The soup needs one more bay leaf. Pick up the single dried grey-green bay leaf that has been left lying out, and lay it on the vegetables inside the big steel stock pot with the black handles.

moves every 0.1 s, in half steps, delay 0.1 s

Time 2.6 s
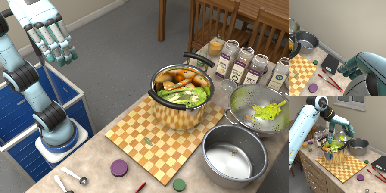C549 R440605383500600500573500432114t518487647i525624648m505625649r485625645l467623622e355626446

hold
Rm500498500
Ri497500500m500477498r500488501l500497501
Ri495500500m500448482r500451492l502474508
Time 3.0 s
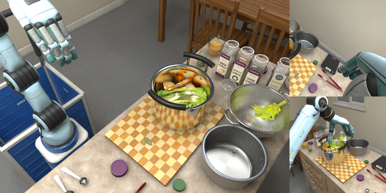C549 R440605383500600500573500432112t518487647i523624648m505609648r485617646l467620624e355626446

Ri494500499m502436454r502430465l507437495
Rm503455449r503442437l509429462
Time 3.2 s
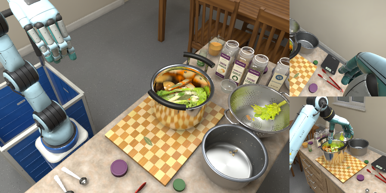C549 R440605383500600500573500432092t518487647i520622649m505571629r485574634l469591630e355626446

Rm502481465r503474445l506454446
Rl501488458
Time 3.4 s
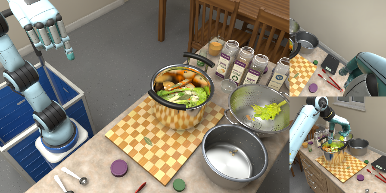C549 R440605383500600500573500431081t518487647i519619649m507552595r488548583l475544583e355626446

Rm500499492l500500484
Ri499501500r500500498l500502493
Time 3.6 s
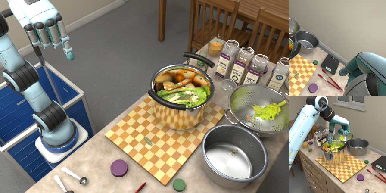C549 R440605383500600500573500432081t518487647i519619649m507552592r488548580l474545575e355626446

R504510499500498500500t500503501i499498500l501501496
R514524496500494500500t500507501i500494500
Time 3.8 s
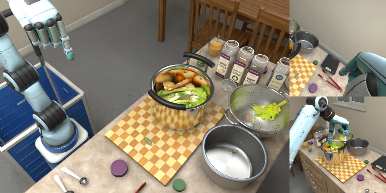C549 R441606383500600500573500432078t518489647i518617650m507552589r488548579l474546572e355626446

R527548494500486500500t500510501i500491500
R539572490500478500500t500511500i500490499
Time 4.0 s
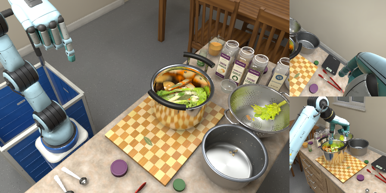C549 R442608382500600500575500434070t518494648i518612650m507552589r488548579l475546571e355626447

R550590490500470500500t500510500i500490500
R555600487500464500500t500510500i500490498
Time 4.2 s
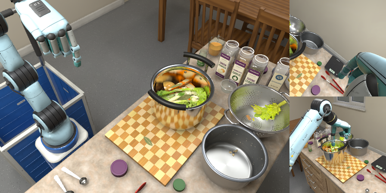C549 R448618381499600500582501443058t518502648i518604649m507552589r488548579l475546571e354627448

R560604486501458498500t500510499i500490492
R557602488501458498500t500510495i500490486
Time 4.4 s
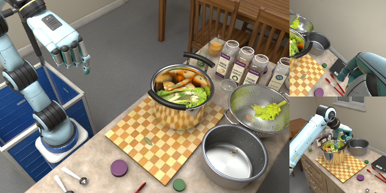C549 R452625380499600500587501451050t518507648i518598646m507552589r488548579l475546571e354627449

R555600487501456498500t500511488i501491483
R553596488501456498500t501511483i502491488
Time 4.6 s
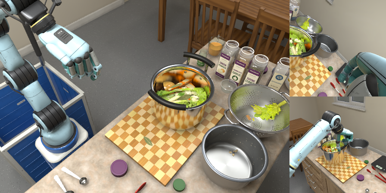C549 R458635379499600500594501465036t519517640i519589632m507552589r488548579l475546571e355628449

R551592488501456498500t501508485i502491495
R551590488501456498500t501508491i501496499
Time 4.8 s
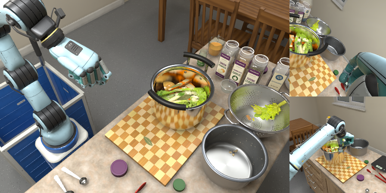C549 R461641378499600500597501475029t519522631i520585629m507552589r488548579l475546571e357627448

R551588488501456498500t501509497i500496500
R550588490501458498500t499501501i500498499
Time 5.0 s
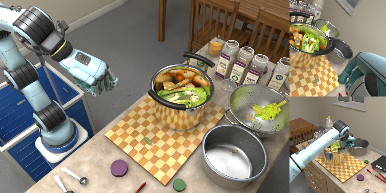C549 R465649377499600500599501488023t520527628i520583630m507552589r488548579l475546571e360627446

R550588490501458498500t499504500i501492497m500500497r500500497l500500498
R550588490501456498500t499497499i500498500m501500500r500499500l500500499
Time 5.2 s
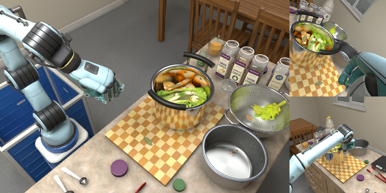C549 R470656376500600500600500501021t519527629i520580628m507552588r488548578l475546571e363626443

R551590488501456498500t501501499m500500501r500500501l501500500
R550590490500456500500t501503500l500500501
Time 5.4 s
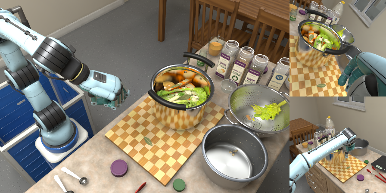C549 R475666375500600500599500517020t519528628i520580629m508552588r488548578l475546570e367626440

R552592490500456500500t501507498i501494498m500500499r500501499l500500499
R554596489500456500500t500501500i500500501m500501500r500501500l500500501
